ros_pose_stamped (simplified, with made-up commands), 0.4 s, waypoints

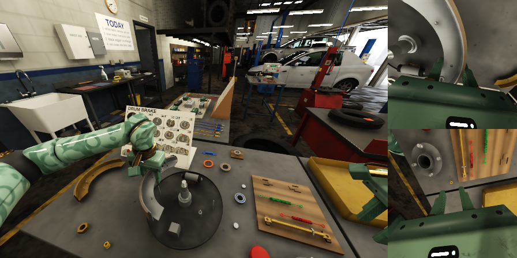R 383 -327 1065, 0 -1 -100, 100 0 0, 32. L 423 249 999, 1 1 -100, 0 100 1, 42. Base. Head 14 31. Camera 155 22 1394, 83 21 -51, 25 -97 0
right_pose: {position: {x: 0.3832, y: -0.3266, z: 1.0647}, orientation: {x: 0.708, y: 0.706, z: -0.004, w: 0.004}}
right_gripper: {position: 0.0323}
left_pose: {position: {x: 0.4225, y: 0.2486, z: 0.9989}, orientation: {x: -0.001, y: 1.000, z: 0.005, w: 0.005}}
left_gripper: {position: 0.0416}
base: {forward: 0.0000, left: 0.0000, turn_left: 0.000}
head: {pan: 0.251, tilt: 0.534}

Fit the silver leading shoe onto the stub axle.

right_pose: {position: {x: 0.3829, y: -0.3265, z: 1.0648}, orientation: {x: 0.708, y: 0.706, z: -0.004, w: 0.004}}
left_pose: {position: {x: 0.4197, y: 0.2310, z: 0.9751}, orientation: {x: -0.004, y: 1.000, z: 0.003, w: 0.003}}
left_gripper: {position: 0.0331}
